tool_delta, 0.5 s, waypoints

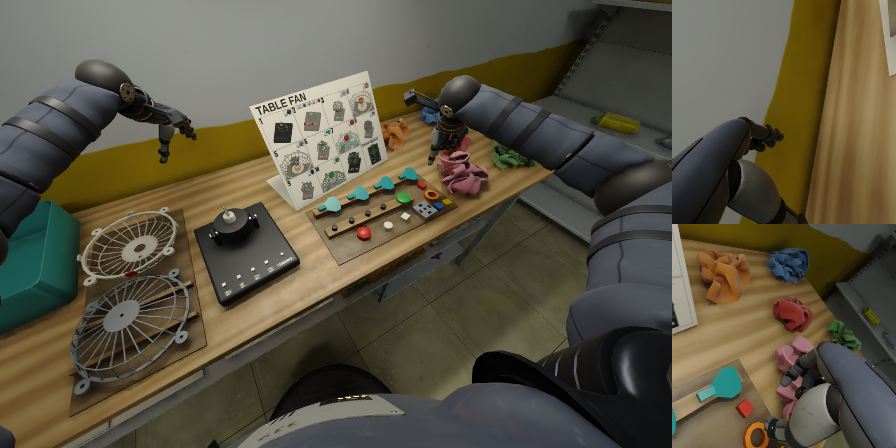R 285 377 569, 0 100 0, 54 0 84, 23, tips 15 20 125, 15 73 126, 6 44 74, -10 40 66, -22 39 59. L -428 335 550, -33 94 7, -22 0 -98, 96, tips 15 12 123, 21 -106 124, 4 -106 125, -13 -107 122, -28 -104 102. Camera 511, 0 77 64, 100 0 0

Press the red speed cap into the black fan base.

R501507610500501541499t500500500i500500500m500500500r500500500l500500500 L500500500t500500500m500500500r500500500
